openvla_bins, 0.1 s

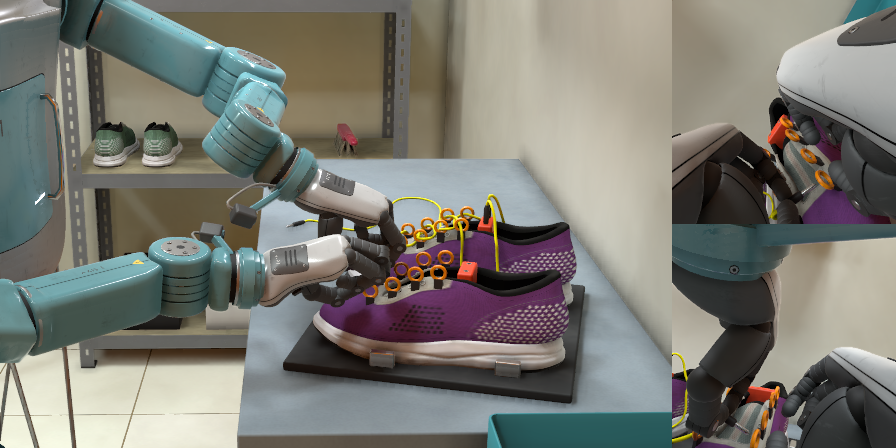R 40 72 1263, 67 40 63, 73 -47 -49, 8, tips 18 31 107, 18 64 108, 6 44 74. L 45 54 1315, 27 82 50, -96 18 22, 0, tips 18 -36 106, 20 -52 108, 7 -44 63. Base. Camera 555, 1 -95 -31

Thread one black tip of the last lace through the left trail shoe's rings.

128 128 129 128 128 128 21 128 128 128 128 128 128 128 128 128 128 128 128 128 128 128 0 128 128 128 128 128 128 128 128 128 128 128 128
